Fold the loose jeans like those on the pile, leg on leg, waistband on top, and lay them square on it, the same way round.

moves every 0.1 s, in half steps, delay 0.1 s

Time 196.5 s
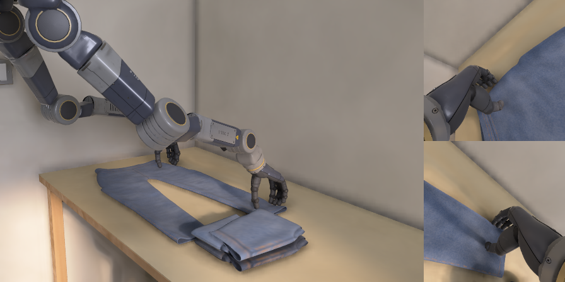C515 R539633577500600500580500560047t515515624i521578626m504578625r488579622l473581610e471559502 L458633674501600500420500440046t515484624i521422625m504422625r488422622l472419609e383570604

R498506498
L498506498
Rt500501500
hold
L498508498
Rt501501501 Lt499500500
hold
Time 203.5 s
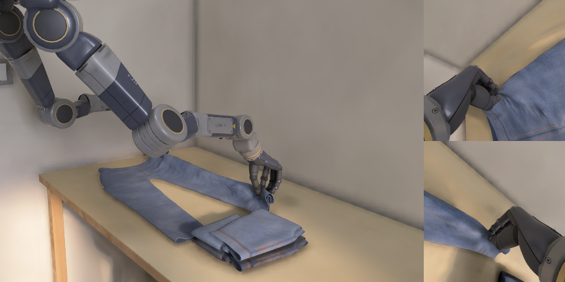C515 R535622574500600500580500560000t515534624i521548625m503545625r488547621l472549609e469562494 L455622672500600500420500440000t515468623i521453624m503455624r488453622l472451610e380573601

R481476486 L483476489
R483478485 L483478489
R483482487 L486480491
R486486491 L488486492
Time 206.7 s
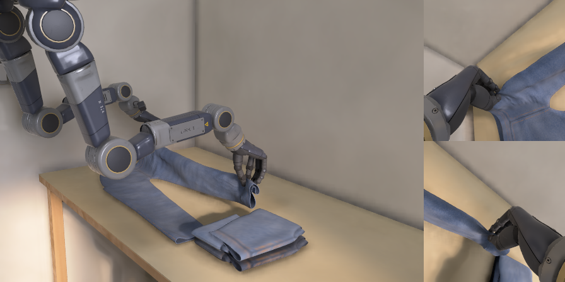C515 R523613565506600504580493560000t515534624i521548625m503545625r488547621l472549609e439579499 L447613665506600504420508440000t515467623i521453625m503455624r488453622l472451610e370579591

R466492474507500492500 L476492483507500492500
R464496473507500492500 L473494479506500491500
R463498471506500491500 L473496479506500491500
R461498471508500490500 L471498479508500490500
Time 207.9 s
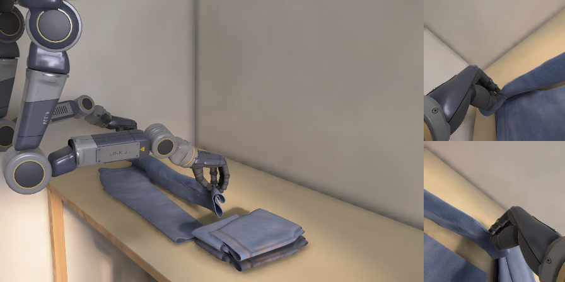C515 R498613547531592524573461556000t515534624i521548625m503545625r488547621l472549609e396578482 L428612651532592523426539445000t515467623i521453625m503455624r488453622l472451610e347580563

R459518472510500488500 L468516476509500486500
R462520473510500488500 L470518476510500488500
R464522475510500488500 L473518477510500488500
R468520474508500488500 L476516481510500488500
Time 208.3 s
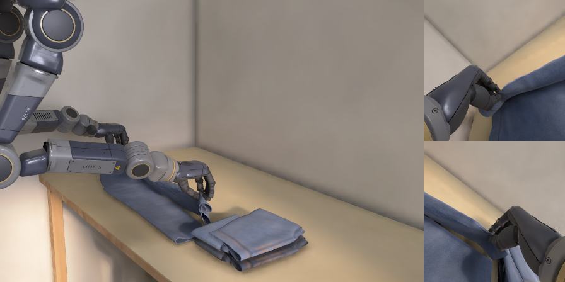C515 R491616542539587530570451553000t515535624i521549625m503545625r488547621l472549609e389572469 L422615647539587529430549448000t515467623i521453625m503455624r488453622l472451610e339577556

R470518476508500490500 L476518483508500490500
R473520477506500491500 L476520483506500491500
R476518481506500491500e537476433 L478520484506500491500
R476518483507500492500e536478448 L481522486507500492500
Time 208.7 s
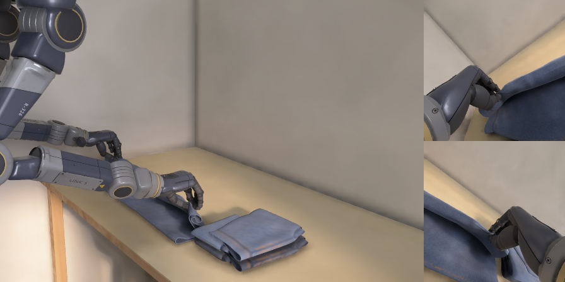C515 R484621536546582535565442549000t515535624i521549625m503545625r488547621l472549609e395567452 L417620642546582534435558451000t516467623i521453625m503455624r488453622l472451610e334575552

R476518485505500493500e527484464 L483520489507500492500
R481516486505500493500 L483518489505500493500
R481516488505500495500 L486516491505500495500
R483514489503500495500 L488514492505500495500
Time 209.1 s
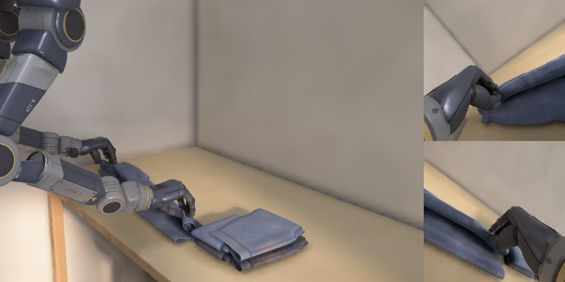C515 R481624533549578538562438547000t515535624i521549625m503545625r488547621l472549609e400564445 L414624640550578537438562453000t516466623i521453625m503455624r488453622l472451610e336574548

R491508494 L493508495
hold
hold
R498498500
hold
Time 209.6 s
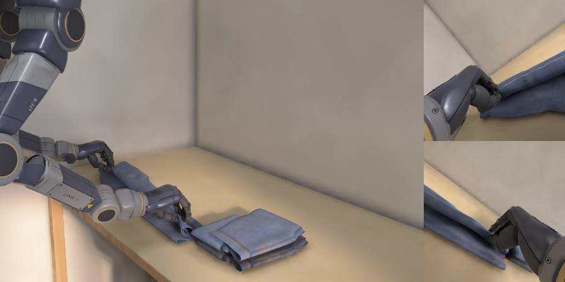C515 R479626532551577538561436547000t515535624i521549625m503545625r488547621l472549609e401563445 L413626640551577539439564454000t516466623i521452625m503455624r488453622l472451610e337574547

hold
hold
R500500500 L498500500
R502500500
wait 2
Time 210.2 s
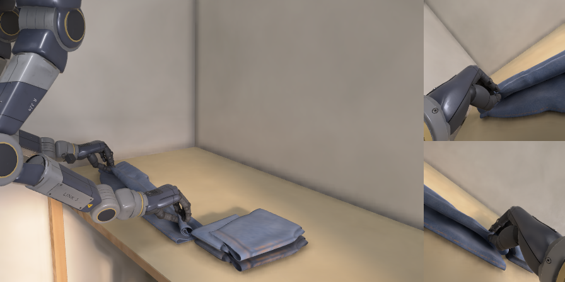C515 R479626532551577538561436547000t515535624i521549625m503545625r488547621l472549609e401563445 L413626640551577539439564454000t516466623i521452625m503455624r488453622l472451610e337574547

hold
R500500502502500500500 L500500500
R503500504t503527489i498486494m502497497r499505501l499504501 L502500502t503476490i499513494m502503498r499496501l499496500
R505500505t501506497i500506500m500513501r499517502l497515502 Lt501494498i500494500m500488502r498483502l498484501
R506500507t499486500i500522501m500530502r499529502l499527501 L502500502t500513501i501477501m499475502r499474501l499477501
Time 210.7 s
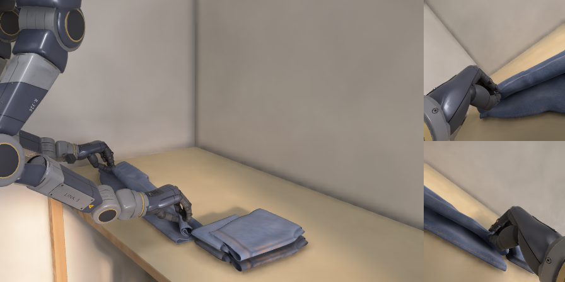C515 R480626533551577539561436546000t516535624i524549625m503548625r487550622l472552609e401564445 L413626640551577539439564454000t515466623i519452625m504454625r487450623l471449610e338574547

R505500505502500498500t499479501i497527500m501524501r500520500 L503500504t500519502i502474501m500475501r500477499l501477500
R505500503t499478501i498522499m501513498r502509498 Lt499520502i501480500m501484499r502486498
Rt500490501m501507498r501506498l502507499 Lt500509500i500489499m501489499r501493499l502492499
Rt500498500 Lt500502500l501496499
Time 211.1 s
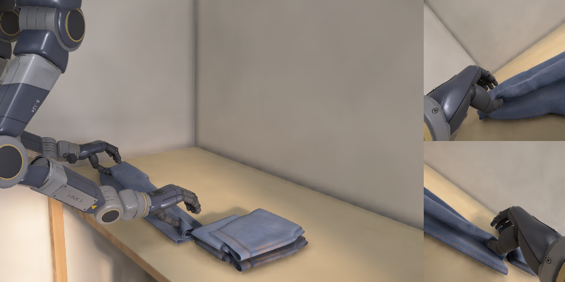C515 R481626534552576539561435546044t515516624i521576625m504573625r488573622l471577610e402565446 L414626640551577539439564454042t515484625i521425626m504427625r487424622l472423610e338575548

R498498500i500501500 Li500498500
Rt500501500
Ri500499500 Ll500499500
R500500500
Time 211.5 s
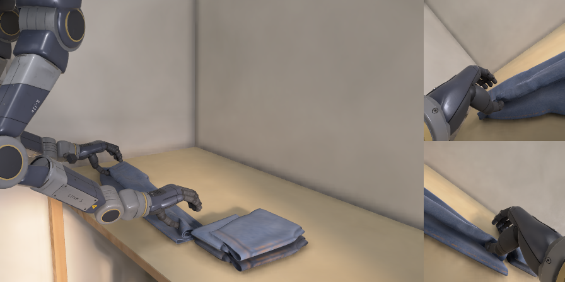C515 R481626534552576539561435546047t515516624i521578625m504578625r487578621l472580609e402565446 L414626640551577539439564454047t515484625i521422625m504422625r487422622l472420609e338575548

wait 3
R493494495498502502500 L493494495
R486486493 L486488491498500500500
R483482489496500503500 L483482487496502503500
R483480487495500505500 L483480487497502505500
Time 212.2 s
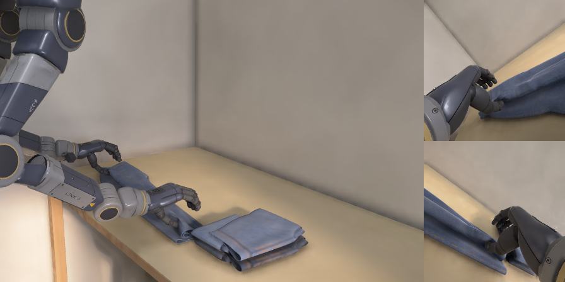C515 R480624533551577538562436546047t515516624i521578625m504578625r487578621l472580609e399563445 L412624639551577538438563453047t515484625i521422625m504422625r487422622l472420609e335573546

R483476489495500507500 L483478487495500507500
R485476489494500509500 L485476489493500508500e457484501
R487474488492500510500 L486476491492500510500e447484511
R488474490492500512500 L486476491490500512500
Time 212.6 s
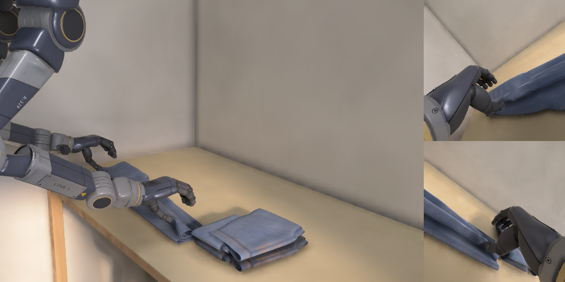C515 R476619530546582534566443549047t515516624i521578625m504578625r487578621l472580609e390560446 L409619636547582534435558451047t515484625i521422625m504422625r487422622l472420609e326570546

R488476492491500514500 L488474492490500512500
R492474493490500512500 L491472496490500512500e465488520
R495474495490500512500 L496472499490500512500e496498503
R497478496491498514500e443506591 L496478501490498512500
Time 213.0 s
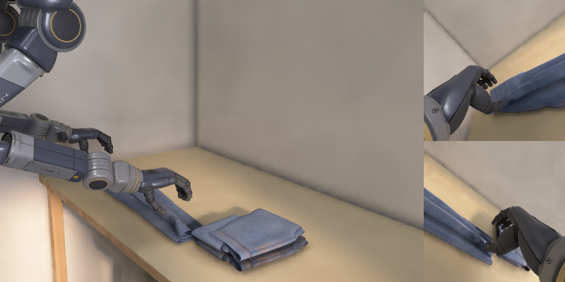C515 R474614528538588528571453553047t515516624i521578625m504578625r487578621l472580609e375559459 L406614634539588528429548448047t515484625i521422625m504422625r487422622l472420609e319568549

R502482498492498512500 L496484501490498512500
R501486496494500509500 L496488501492500512500
R501492496495502507500 L498492500495500507500
hold
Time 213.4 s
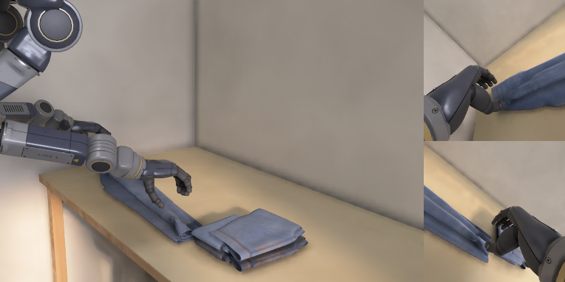C515 R473610527530593522574463555047t515516624i521578625m504578625r487578621l472580609e369560472 L405610635530593522426538444047t515484625i521422625m504422625r487422622l472420609e325570547

hold
hold
hold
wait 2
L502502500
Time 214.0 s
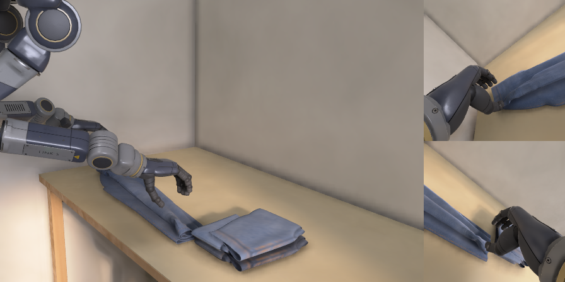C515 R473610527530593522574463555047t515516624i521578625m504578625r487578621l472580609e369560473 L405610635530593522426538444047t515484625i521422625m504422625r487422622l472420609e325570547

hold
hold
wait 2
Re508500478
Re515498462
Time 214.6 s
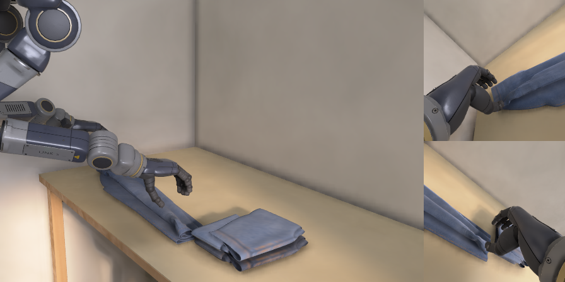C515 R473610527530593522575463555047t515516624i521578625m504578625r487578621l472580609e370560471 L405611635530593522426538444047t515484625i521422625m504422625r487422622l472420609e326570547

Re515498464
R498500500e511500475 L502500498
R496500511497498505500e507508503 L512500491497500505500
R498498519494498509500e502514530 L523498485494500509500
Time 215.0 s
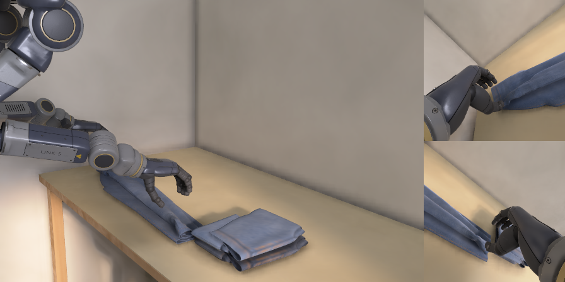C515 R473611528529593522575463556047t515516624i521578625m504578625r487578621l472580609e372561466 L406611634530593522426537444047t515484625i521422625m504422625r487422622l472420609e327570547

R499500525492500512500 L531498483492500512500
R499502525490500512500 L537500480490500512500
R499502527489500515500 L540500475489500515500
R498502531489500517500 L541500473489500517500
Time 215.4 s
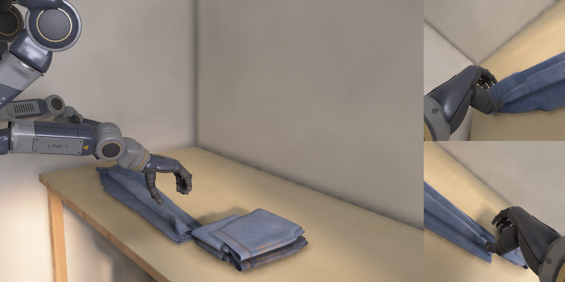C515 R473611533521597516577474558047t515516624i521578625m504578625r487578621l472580609e374565477 L413611630521597515423526442047t515484625i521422625m504422625r487422622l472420609e333574549

R498502531487500517500 L543502473487500517500
R499504533486498519500 L545502470487500517500
R499506533486498519500 L545502470488500519500
R498508531488500519500 L545504470486500519500
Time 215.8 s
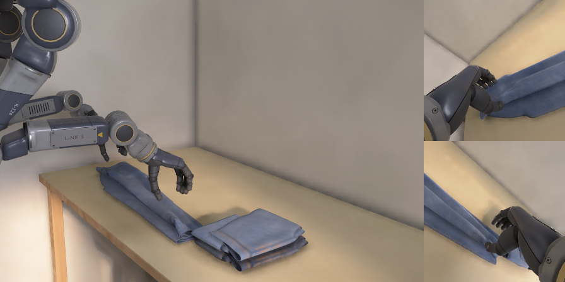C515 R472612541505600504579494561047t515516624i521578625m504578625r487578621l472580609e383572483 L423612623506600505420508440047t515484625i521422625m504422625r487422622l472420609e339578558

R498510531488500519500 L545508470486500519500
R498512529487500517500 L541510469485500517500
R499514525487500517500 L539514471487500517500
R497516523489500517500 L535518474487500517500
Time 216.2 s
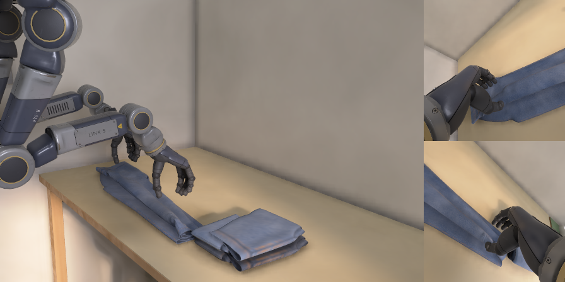C515 R471615547491599493579511560047t515516624i521578625m504578625r487578621l472580609e397578485 L433614616492599494421490440047t515484625i521422625m504422625r487422622l472420609e349581570

R499518523491500514500 L530520475489500515500
R498518519490500512500 L526520478490500512500
R497516515492500512500 L523518481490500510500
R498512511494500509500 L517514484492500510500
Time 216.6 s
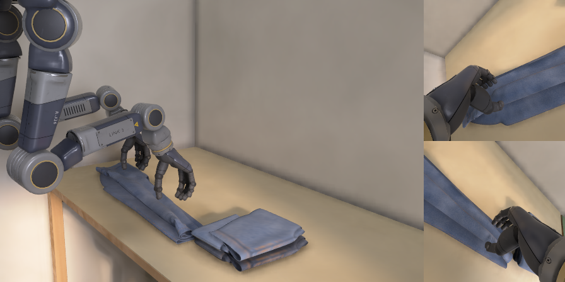C515 R471619551483598487578522559047t515516624i521578625m504578625r487578621l472580609e409581486 L438618612482598487422478441047t515484625i521422625m504422625r487422622l472420609e356581578

R499506504 L508508490
hold
hold
R498498500
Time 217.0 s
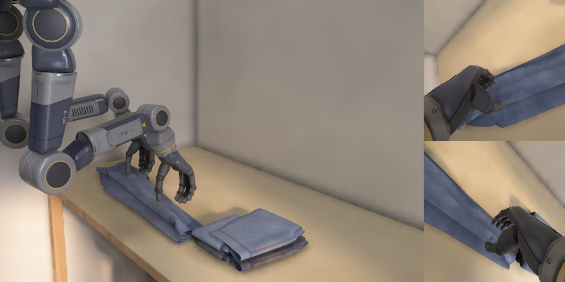C515 R470620552479597485577526558047t515516624i521578625m504578625r487578621l472580609e411581486 L440620610479596484423474442047t515484625i521422625m504422625r487422622l472420609e358581579

hold
R500500498t500505500i500496500m500495500r500495500l500496500 Lt500495500i500505500m500505500r500506500l500504500
R504500489502500498500t500512500i500489500m500489500r500488500l500489500 L498502502502500498500t500488500i500512500m500512500r500512500l500511500
R506498480503500495500i500489500m500489500l500489500 L497502505503502495500t500495500i500505500m500505500r500505500l500506500
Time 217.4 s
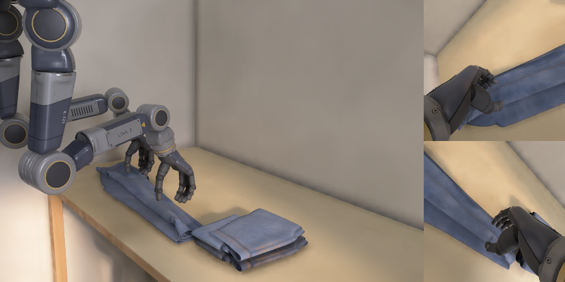C515 R471620551480597485577525558042t515518624i521575625m504575625r487575621l472577610e410581486 L440620610479597484423474441041t515482625i521425625m504425625r487426622l472422609e358581579

R507498474505500493500t501508499i500496500m500499500r500496500l500495500 L495504505505502493500t501490498i500505499m500502499r500505499l500506500
R510500469506500491500t500501500i500498500m500498500r500498500l500498500 L493504506506500491500t500497500i500504500m500504500r500503499l500504500
R511500465506500491500t500504499i500497500m500498500 L493506506508500490500t500497500i500504500r500503500
R511502463506500491500t501515496i500491498m500494499 L495506507508500490500
